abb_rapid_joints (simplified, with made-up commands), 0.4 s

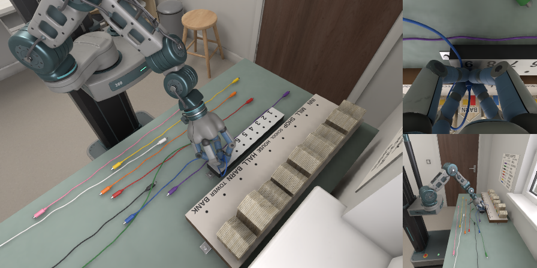R joints 65 -96 44 105 19 3 -16, 618 15 790, 56 -4 -83, 64 66 40, 8, tips 0 -12 153, 9 0 152, 0 15 155, -17 0 156. Torso joints 552. Camera 841 -270 1404, -43 41 -80, 74 68 -5
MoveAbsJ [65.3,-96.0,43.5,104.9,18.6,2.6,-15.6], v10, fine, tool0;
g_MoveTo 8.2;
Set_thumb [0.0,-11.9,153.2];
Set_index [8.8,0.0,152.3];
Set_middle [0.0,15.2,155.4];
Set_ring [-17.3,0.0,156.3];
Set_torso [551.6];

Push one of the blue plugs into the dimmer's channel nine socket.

MoveAbsJ [65.2,-95.9,43.5,104.8,18.6,2.5,-15.7], v10, fine, tool0;
g_MoveTo 30.9;
Set_thumb [0.0,-26.6,158.4];
Set_index [24.4,0.0,157.6];
Set_middle [0.0,24.3,157.4];
Set_ring [-23.9,0.0,157.3];
